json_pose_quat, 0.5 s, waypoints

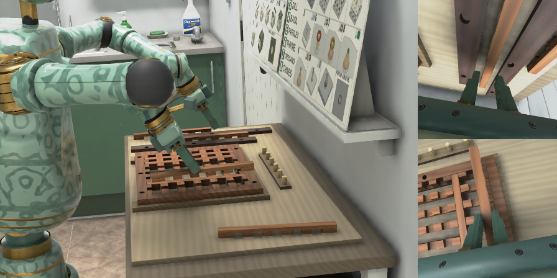R 429 -140 93, 52 -1 -85, -1 -100 1, 17. L 537 331 66, 50 0 -87, 0 100 0, 28. Base. Camera 300 -1679 606, 10 95 -28, 99 -12 -5
{"right": {"position": [0.429, -0.140, 0.093], "rotation": [0.004, 0.962, -0.004, 0.273], "gripper": 0.017}, "left": {"position": [0.537, 0.331, 0.066], "rotation": [0.256, 0.001, 0.967, 0.002], "gripper": 0.028}, "base": [0.000, 0.000, 0.000]}

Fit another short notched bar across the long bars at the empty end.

{"right": {"position": [0.418, -0.115, 0.074], "rotation": [0.002, 0.963, -0.005, 0.271], "gripper": 0.000}, "left": {"position": [0.538, 0.333, 0.058]}}
